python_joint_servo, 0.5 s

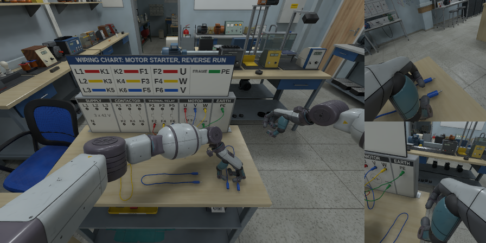R joints 88 73 -85 97 -96 36 -143, 732 -411 1018, 3 42 -91, 100 -8 0, 12, tips 24 35 133, 26 81 135, 8 54 93. L joints 80 7 -91 67 109 -60 -47, 583 -231 820, -30 5 -95, 18 98 0, 12, tips 24 -35 133, 26 -81 135, 9 -54 93. Torso joints 531. Base. Head 0 38. Camera 161 0 1520, 79 0 -62, 0 -100 0
right.servo_j([1.533, 1.281, -1.482, 1.697, -1.668, 0.626, -2.497])
right.gripper.move(0.012)
right.move_thumb(0.024, 0.035, 0.133)
right.move_index(0.026, 0.081, 0.135)
right.move_middle(0.008, 0.054, 0.093)
left.servo_j([1.396, 0.117, -1.595, 1.166, 1.899, -1.052, -0.821])
left.gripper.move(0.012)
left.move_thumb(0.024, -0.035, 0.133)
left.move_index(0.026, -0.081, 0.135)
left.move_middle(0.009, -0.054, 0.093)
torso.move(0.531)
base.move(0.000, 0.000, 0.000)
head.move(-0.001, 0.663)

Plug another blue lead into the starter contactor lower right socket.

right.servo_j([1.534, 1.282, -1.482, 1.699, -1.669, 0.626, -2.496])
right.gripper.move(0.013)
left.servo_j([1.368, 0.116, -1.593, 1.147, 1.882, -1.035, -0.828])
left.move_index(0.025, -0.081, 0.135)
